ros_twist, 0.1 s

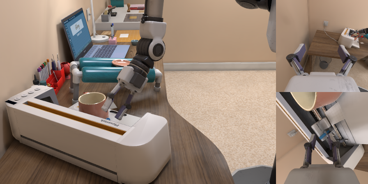R 654 -333 120, 71 -1 -70, -66 36 -67, 39. L 586 334 262, 74 -67 -7, -67 -74 10, 96. Camera 1091 263 531, -60 -67 -43, -73 68 -2

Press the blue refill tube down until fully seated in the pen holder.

right_twist: {linear: {x: -0.001, y: 0.000, z: -0.024}, angular: {x: -1.32, y: 0.31, z: 0.57}}
right_gripper: {position: 0.039}
left_twist: {linear: {x: 0.000, y: 0.000, z: 0.000}, angular: {x: 0.00, y: 0.00, z: 0.00}}
left_gripper: {position: 0.096}
